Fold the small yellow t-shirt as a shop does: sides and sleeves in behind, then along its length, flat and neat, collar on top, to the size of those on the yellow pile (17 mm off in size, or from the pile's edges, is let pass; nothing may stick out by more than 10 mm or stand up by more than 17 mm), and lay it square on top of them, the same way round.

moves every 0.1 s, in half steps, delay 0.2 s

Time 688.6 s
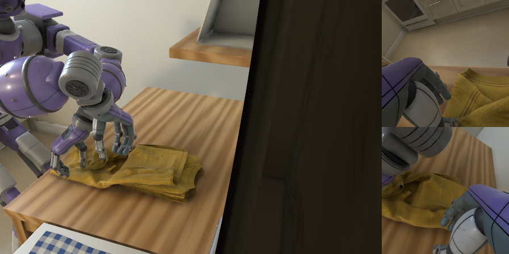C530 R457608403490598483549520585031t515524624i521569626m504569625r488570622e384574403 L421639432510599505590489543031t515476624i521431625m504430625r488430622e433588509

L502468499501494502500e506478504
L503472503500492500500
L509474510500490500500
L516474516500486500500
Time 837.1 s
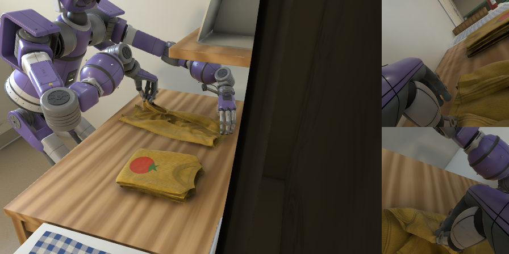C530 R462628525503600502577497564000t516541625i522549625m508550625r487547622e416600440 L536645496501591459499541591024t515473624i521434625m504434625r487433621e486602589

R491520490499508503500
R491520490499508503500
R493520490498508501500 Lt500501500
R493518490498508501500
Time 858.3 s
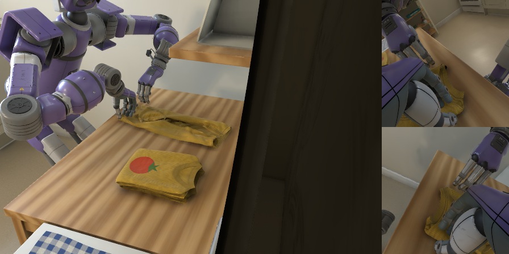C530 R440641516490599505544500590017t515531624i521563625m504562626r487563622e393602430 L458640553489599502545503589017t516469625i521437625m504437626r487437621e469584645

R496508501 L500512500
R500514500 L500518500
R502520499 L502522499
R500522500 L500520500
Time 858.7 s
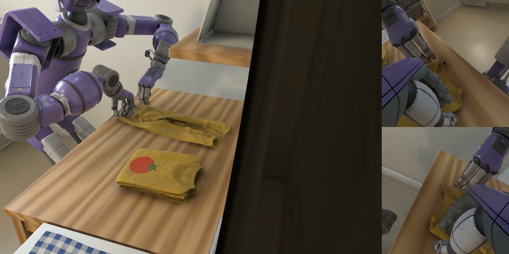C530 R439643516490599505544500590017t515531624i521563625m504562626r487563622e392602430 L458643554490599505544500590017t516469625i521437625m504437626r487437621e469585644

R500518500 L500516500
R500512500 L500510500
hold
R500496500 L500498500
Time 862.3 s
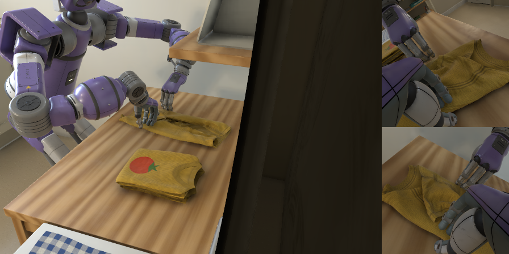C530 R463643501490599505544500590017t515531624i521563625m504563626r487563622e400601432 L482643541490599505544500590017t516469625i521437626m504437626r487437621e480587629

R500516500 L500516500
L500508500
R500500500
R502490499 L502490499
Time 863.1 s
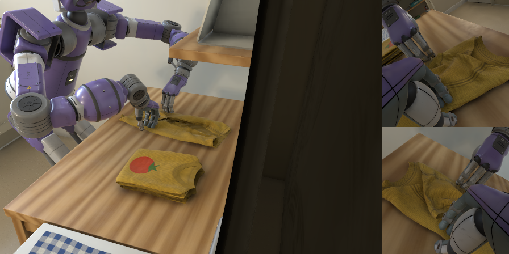C530 R464643501490599505544500590017t515531624i521563625m504563626r487563622e401600432 L483643541490599505544500590017t516469625i521437625m504437626r487437621e480587629

R540494481 L539496479e516494472
R547500476 L546500475
R545502477 L545502477
R529506486 L529504486
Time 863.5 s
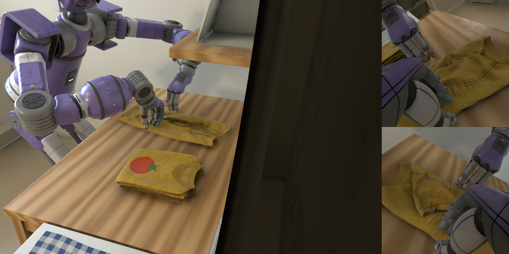C530 R471641497490599505544500590017t515531624i521563625m504563626r487563622e405600434 L491641537490599505544500590017t516469625i521437625m504437626r487437621e483586623

R513512494 L513512494
R505518496 L505518496
R503522497 L504524499
R501520497 L502522499
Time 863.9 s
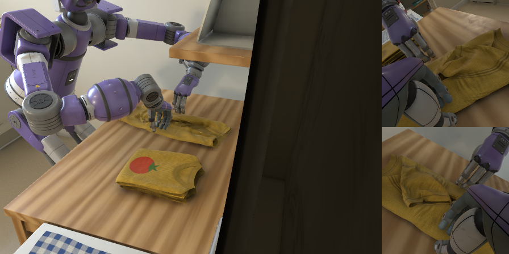C530 R475643495490599505544500590017t515531624i521563625m504563626r487563622e407601435 L495643535490599505544500590017t516469625i521437625m504437626r487437621e484588620

R502516499 L502516499
hold
hold
R502490499 L502490499
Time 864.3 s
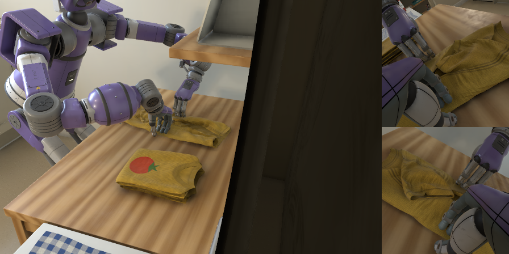C530 R476646495490599505544500590017t515531624i521563625m504562626r487563622e407602436 L495646535490599505544500590017t516469625i521437625m504437625r487437621e484589619

R504478499 L504480499
R506472498 L506474498
R506474498 L505474496
R503486497 L501484497
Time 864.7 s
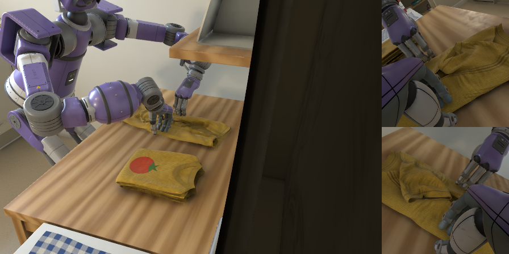C530 R476643495490599505544500590017t515531624i521563625m504562626r487563622e408601435 L496643535490599505544500590017t516469625i521437625m504437626r487437621e485588619

hold
R500500500
hold
L502500499
R509500495 L511500496
R520498489 L522498491
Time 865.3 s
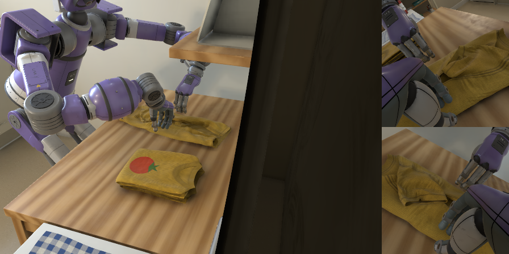C530 R477641494490599505544500590017t515531624i521563625m504562626r487563622e408600435 L496641534490599505544500590017t516469625i521437625m504437626r487437621e485587619

R532498483 L533498485e510494474
R538498481 L539498483
R536498482e526490510 L537498484
R529500485 L529500486
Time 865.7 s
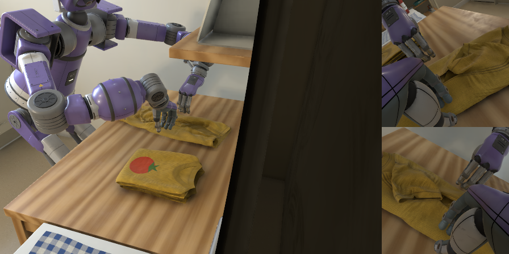C530 R482640492490599505544500590017t515531624i521563625m504562626r487563622e413600437 L502640532490599505544500590017t516469625i521437625m504437626r487437621e487587614

R518506492 L518506492
R509512495 L509512495
R505520496 L506520498
R504526499 L504526499
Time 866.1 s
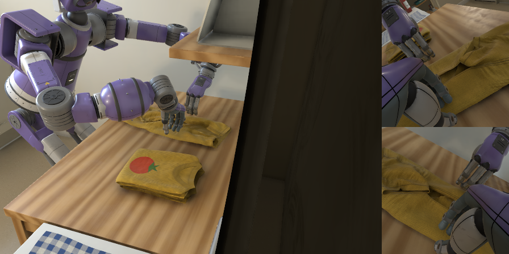C530 R487641489490599505544500590017t515531624i521563625m504562626r487563622e416599439 L507641530490599505544500590017t516469625i521437625m504437626r487437621e488588610

R502522499 L502524499
R502516499 L502516499
L500508500
L500502500
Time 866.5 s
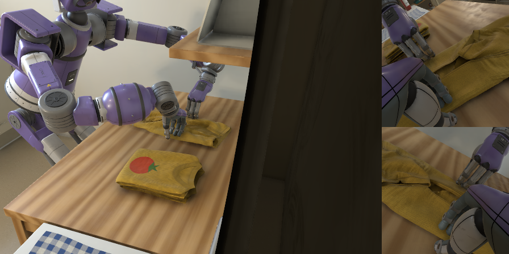C530 R488646489490599505544500590017t515531624i521563625m504562626r487563622e416601440 L508646529490599505544500590017t516469625i521437625m504437626r487437621e488590609

R502488499 L502490499
R504476499 L504478499
R505472496 L504472499
R507474496 L509474495
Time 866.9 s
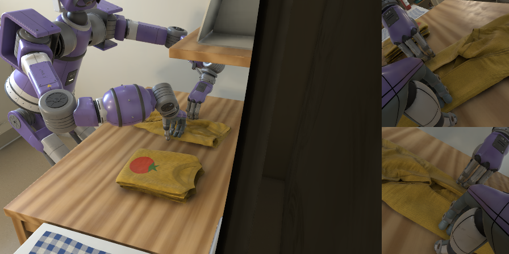C530 R488645489490599505544500590017t515531624i521563625m504562626r487563622e416600440 L509645529490599505544500590017t516469625i521437625m504437626r487437621e488589608

R524484488 L524484488500498500500
R540494481 L538494480500496500500e509490463
R548500478 L547500476500494500500
R546500479 L545502477
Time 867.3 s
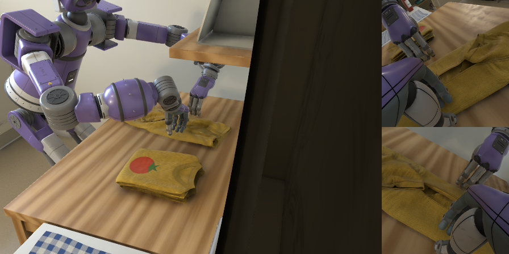C530 R492640487490599505544500590017t515531624i521563625m504562626r487563622e420598442 L512640528490599505543500590017t516469625i521437625m504437626r487437621e489587604

R529506486 L529506485500498500500
R515514493 L513512494
R505520496 L506520498
R504524499 L504524499
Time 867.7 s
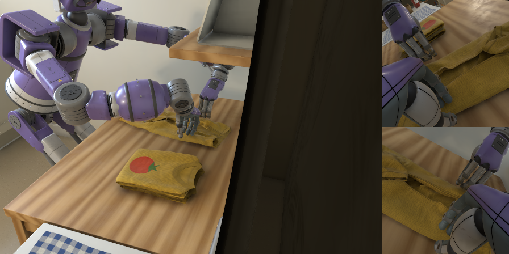C530 R500641483490599505544500590017t515531624i521563625m504562626r487563622e425598446 L520641524489599504541500591017t516469625i521437625m504437626r487437621e490588597

R502522499 L502522499
R502518499 L502518499
hold
hold
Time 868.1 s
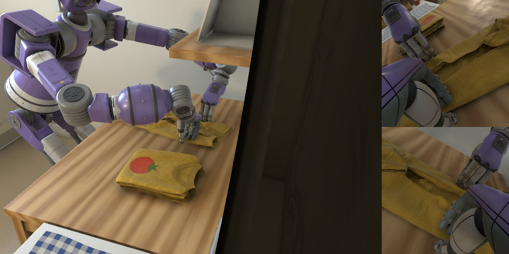C530 R501646483490599505544500590017t515531624i521563625m504562626r487563622e426600447 L521646523489599504541500591017t516469625i521437625m504437626r487437621e490590595

R500488500e501486496 L502490499
R501476497 L502478499
R505470496 L503472497
R510474497 L509474495500498500500
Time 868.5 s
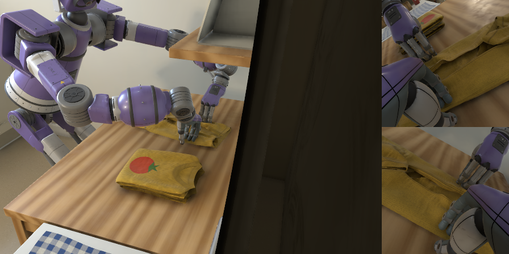C530 R501645483490599505544500590017t515531624i521563625m504562626r487563622e426598446 L521645523490599504541500591017t516469625i521437625m504437625r487437621e490589595

R529484491 L523482486500488500500
R545494483 L539492477500476500500
R551500482 L545500475500472500500
R549502482 L541502476500474500500
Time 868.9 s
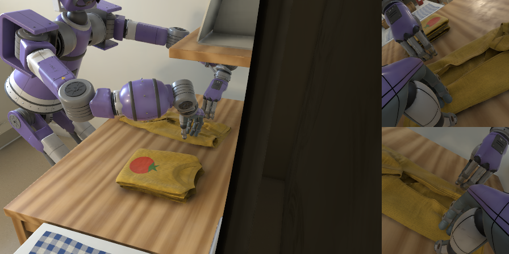C530 R505640481490599505544500590017t515531624i521563625m504562626r487563622e431595450 L524640521489599504535500594017t516469625i521437625m504437626r487437621e490587592

R532506490 L529506485499482498500
R515512495 L514514491
R505520496 L505522496
R503524497 L501524497
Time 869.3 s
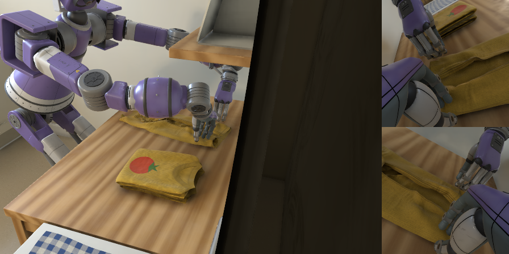C530 R514641479490599506544499590017t515531624i521563625m504562626r487563622e439592459 L532641517489599502519500598017t516469625i521437625m504437626r487437621e490588586

R501522497 L502520499
R502516499 L502516499
R500510500
R500502500
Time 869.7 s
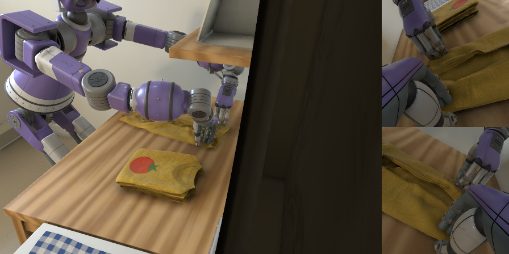C530 R514646478490599505544500590017t515531624i521563625m504562626r487563622e439594461 L532646517489599502520500598017t516469625i521437625m504437626r487437621e490590585

R502488499 L502490499
R506476498 L504478499e506480498
R506472498 L506470498
R506472498 L506472498
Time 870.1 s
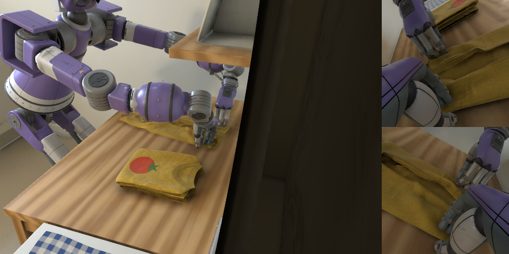C530 R515645478490599505544500590017t515531624i521563625m504562626r487563622e440592461 L533645516489599502520500598017t516469625i521437625m504437626r487437621e490588584

R504482499 L501484497
hold
hold
R489498504
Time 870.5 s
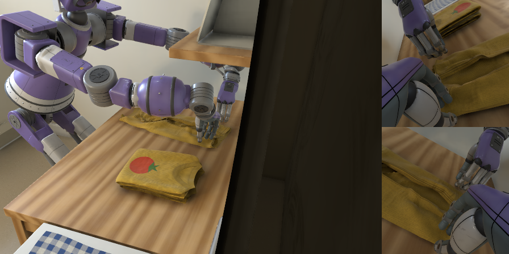C530 R516640477490599505544500590017t515531624i521563625m504562626r487563622e441590461 L533640516489599502520500598017t516469625i521437625m504437626r487437621e490586584

R476496510 L497500499
R457494518e453516444 L494500494500502500500
R441492525500500500500 L493500492
R424492533 L491500490500504500500
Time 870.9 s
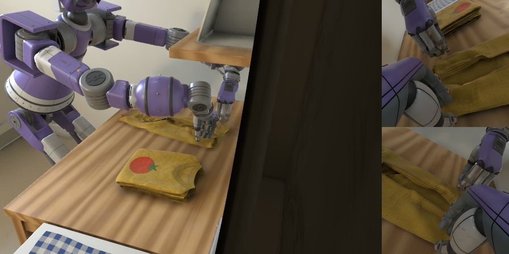C530 R512640479490599505544500590017t515531624i521563625m504562626r487563622e435593454 L533640516489599502520500598017t516469625i521437625m504437626r487437621e490586584

R418490539 L489500491500504500500
R417488541 L486500490500504500500
R419490541 L486500490500504500500
R428492538e452500469 L488500489500504500500
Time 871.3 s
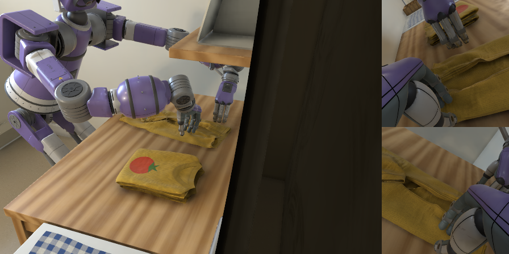C530 R496637486491599504544500590017t515531624i521563625m504562626r487563622e420597441 L531640514489599502522500597017t516469625i521437625m504437626r487437621e490586583

R438496541 L487500487500504500500
R449500550 L487500487500504500500
R456504560 L488500489500504500500
R467506567 L491500490500504500500
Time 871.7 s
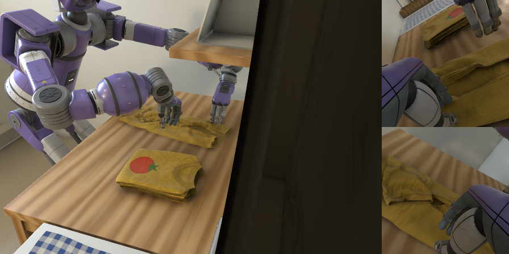C530 R481636495491599504544500590017t515531624i521563625m504562626r487563622e412597436 L528640511490599502525500597017t516469625i521437625m504437626r487437621e490586582

R475510573 L491500492
R480512563 L494500496500502500500
R487514546 L497502499
R495518523 L497506497
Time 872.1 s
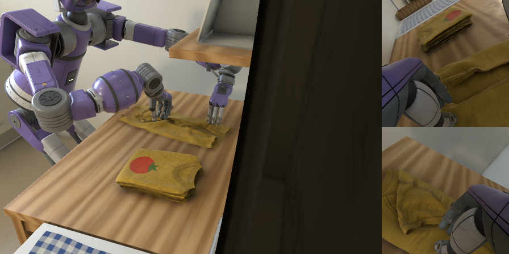C530 R474638510490599505544500590017t515531624i521563625m504562626r487563622e414600439 L526640509490599503528500596017t516469625i521437625m504437626r487437621e490587582

R498522507 L499512498
R500524500 L500520500
R500524500e497504499 L500526500
R500520500 L500524500
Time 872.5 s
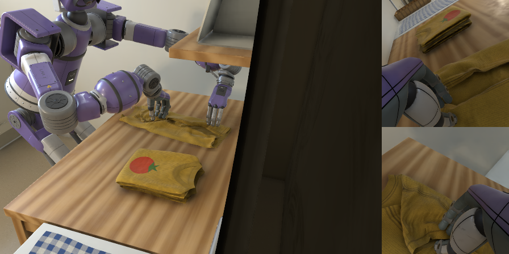C530 R472642514490599505544500590017t515531624i521563625m504562626r487563622e414603440 L526642509490599503528500596017t516469625i521437625m504437626r487437621e490588581

R501514497 L500516500
hold
hold
R500490500 L500490500t499500499
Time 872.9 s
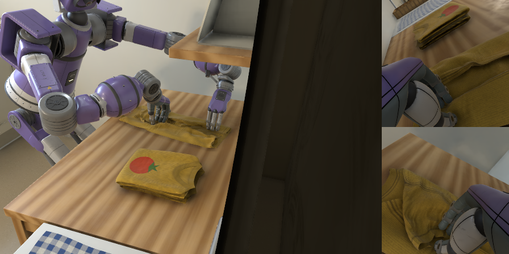C530 R472646514490599505544500590017t515531624i521563625m504562626r487563622e414603440 L526646509490599503528500596017t516469625i521437625m504437625r487437621e489590581

R500476500 L500478500
R500470500 L500470500
R498472501 L499472503
R485482499 L490484509500504500500
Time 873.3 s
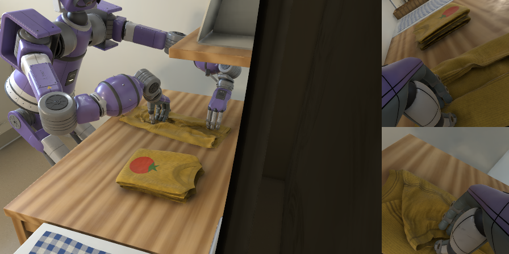C530 R472643514490599505544500590017t515531624i521563625m504562626r487563622e415602439 L526643509490599503528500596017t515469624i521437625m504437626r487437621e490588581

R467494496 L480496515500508500500e504492526
R449500491 L467500523500512500500
R440500490 L459498530500514500500
R447500492 L465500528501512502500
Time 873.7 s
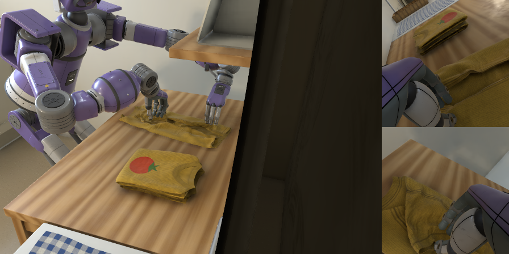C530 R468639513490599505544500590017t515531624i521563625m504562626r487563622e410601436 L523641511490599503532500595017t515469624i521437625m504437626r487437621e490587587

R460500494 L474500519501508502500
R478506497 L486508509
R494514500 L495514504500502500500
R500524500 L501520502
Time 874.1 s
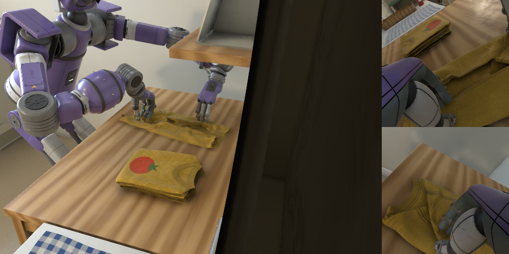C530 R457640512491599505544500590017t515531624i521563625m504562626r487563622e403600433 L516641516490599504539500592017t515469624i521437625m504437626r487437621e490588594

R500528500 L502524499
R500524500 L499522498
R500516500 L500516500
R500510500
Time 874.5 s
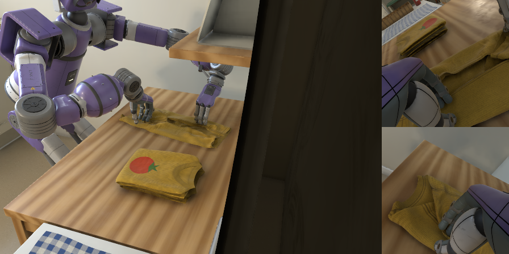C530 R457645512490599505544500590017t515531624i521563625m504562626r487563622e402603434 L516645516490599504540500592017t515469624i521437625m504437626r487437621e490590593

R500502500m500501500
R500488500 L500492500t500500501
R500478500 L500480500
R500470500 L500472500
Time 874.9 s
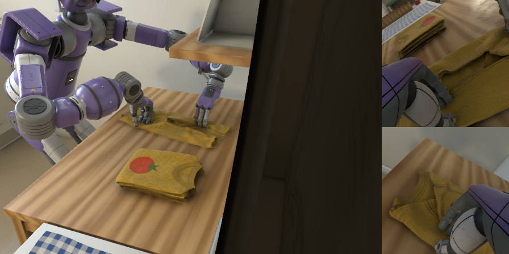C530 R457646512490599505544500590017t515531624i521563625m504562625r487563622e402603434 L516646516490599504540500592017t515469624i521437625m504437625r487437621e490590593

R499472503 L498472501
R497480511 L487482504
R495492523e514494504 L475494508500502500500e501490523
R491498537 L462500512500506500500
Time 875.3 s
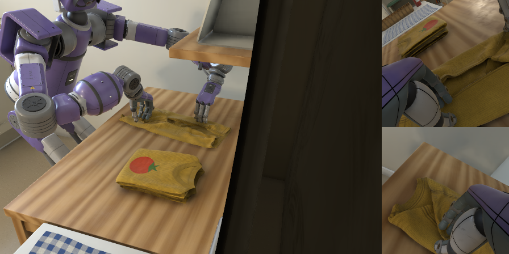C530 R457640512490599505544500590018t515531624i521563625m504563625r487563622e403601433 L515641516490599504540500592017t515469625i521437625m504437626r487437621e490588595

R487500544 L452500515501506502500
R488500540 L456502514501506502500
R491500530 L468500510
R497506516 L483506505
